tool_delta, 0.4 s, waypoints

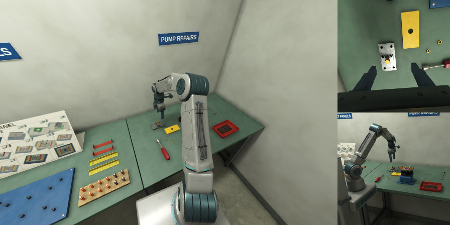R -65 577 645, 1 100 -1, 41 -1 -91, 75. Base. Head -20 41. Camera 726, 0 66 76, 100 0 0

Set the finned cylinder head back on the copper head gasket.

R481476599501500498500 B500500500
